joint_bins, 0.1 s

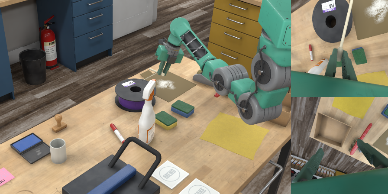R joints -26 32 61 17 123 143 149, 550 32 298, 0 0 -100, 0 100 0, 104. L joints 22 13 66 23 129 114 -48, 546 517 180, 4 27 -96, 22 -94 -26, 14. Torso joints 529. Base. Camera -986 692 1081, 83 -6 -55, -4 -100 5

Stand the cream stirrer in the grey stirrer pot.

128 128 128 128 128 128 128 255 134 127 135 124 122 133 107 21 128 128 128 128
